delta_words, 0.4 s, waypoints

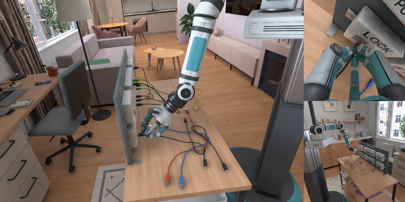R -71 513 649, -70 71 -7, 13 22 97, 9, tips 0 -12 146, 10 -4 146, 7 10 145, -7 11 146, -12 -6 146. Base. Camera 1410, -4 48 87, 100 9 0

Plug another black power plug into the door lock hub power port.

R left 5 near 1 tipaway 0 close 9t500501500i498501499m498498499r502495497l503502498 B500500500
